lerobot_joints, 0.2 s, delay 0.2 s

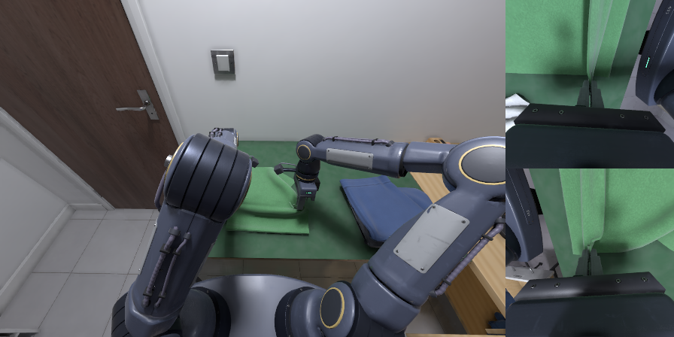R joints 23 34 44 106 -37 75 -48, 381 -165 889, -25 1 -97, 97 -2 -25, 3. L joints -59 53 -60 96 26 74 -96, 408 82 896, -26 0 -97, -97 2 26, 3. Torso joints 451. Base. Head 0 49. Camera 51 -1 1462, 66 0 -75, 0 -100 0
{"right_j1.pos": 22.7, "right_j2.pos": 34.3, "right_j3.pos": 43.9, "right_j4.pos": 106.0, "right_j5.pos": -36.7, "right_j6.pos": 75.1, "right_j7.pos": -47.6, "right_grip.pos": 3, "left_j1.pos": -59.1, "left_j2.pos": 52.6, "left_j3.pos": -60.2, "left_j4.pos": 96.0, "left_j5.pos": 26.5, "left_j6.pos": 73.6, "left_j7.pos": -96.0, "left_grip.pos": 2, "t1.pos": 450.9, "forward.pos": 0.0, "left.pos": 0.0, "turn_left.pos": 0.0, "pan.pos": 0.0, "tilt.pos": 48.8}

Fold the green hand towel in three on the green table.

{"right_j1.pos": 21.1, "right_j2.pos": 42.5, "right_j3.pos": 40.5, "right_j4.pos": 98.5, "right_j5.pos": -37.8, "right_j6.pos": 79.5, "right_j7.pos": -49.9, "right_grip.pos": 1, "left_j1.pos": -50.4, "left_j2.pos": 59.3, "left_j3.pos": -55.3, "left_j4.pos": 86.9, "left_j5.pos": 27.8, "left_j6.pos": 78.8, "left_j7.pos": -96.3, "left_grip.pos": 1, "t1.pos": 450.9, "forward.pos": 0.0, "left.pos": 0.1, "turn_left.pos": 0.0, "pan.pos": 0.0, "tilt.pos": 48.8}
